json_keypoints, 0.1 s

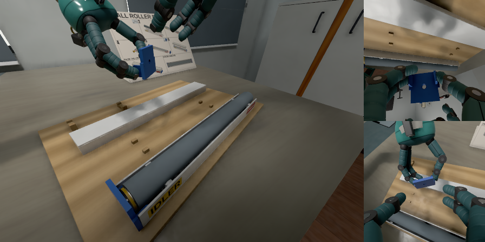R 449 -58 213, 28 60 -75, 85 -52 -10, 63, tips 0 -41 145, 12 40 146, -12 40 146. L 484 6 146, -27 -60 -75, 82 -55 15, 36, tips 0 28 145, 12 -19 145, -12 -32 147. Base. Head -12 35. Camera 186 -18 210, 80 -17 -57, -21 -98 0
{"right": {"points": [416.2, -129.5, 303.9, 414.0, -36.3, 217.6, 484.6, -79.8, 209.1], "thumb": [0.0, -40.8, 145.3], "index": [11.5, 39.6, 146.5], "middle": [-11.5, 39.7, 146.3]}, "left": {"points": [516.2, 78.0, 236.7, 507.1, -9.6, 150.4, 460.7, 21.5, 142.2], "thumb": [0.0, 27.8, 144.9], "index": [11.5, -18.9, 144.5], "middle": [-11.5, -32.4, 146.6]}, "base": [0.0, 0.0, 0.000], "head": [-0.208, 0.605]}

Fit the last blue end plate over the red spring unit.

{"right": {"points": [416.2, -129.5, 304.0, 413.7, -36.2, 217.7, 484.8, -80.0, 209.1], "thumb": [0.0, -41.1, 145.3], "index": [11.5, 39.9, 146.5], "middle": [-11.5, 40.0, 146.3]}, "left": {"points": [514.7, 77.4, 236.8, 498.1, -4.9, 148.5, 463.0, 17.6, 144.1], "thumb": [0.0, 19.1, 142.8], "index": [11.5, -19.7, 144.4], "middle": [-11.5, -18.5, 143.6]}, "base": [-0.2, -0.1, 0.000], "head": [-0.210, 0.604]}
